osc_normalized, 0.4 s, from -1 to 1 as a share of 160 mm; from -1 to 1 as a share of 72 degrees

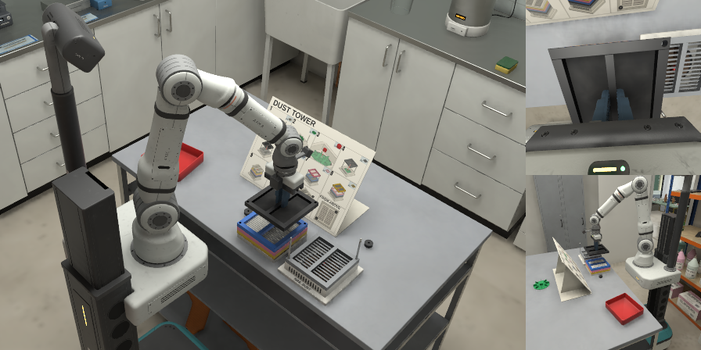R 380 -179 1023, 0 -1 -100, 2 -100 1, 11. Base. Camera -685 -1038 2283, 57 50 -65, 70 -72 6

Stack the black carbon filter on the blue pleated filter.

[0.002, 0.142, -0.397, 0.000, 0.000, 0.000, 0.86, 0.000, 0.000, 0.000]
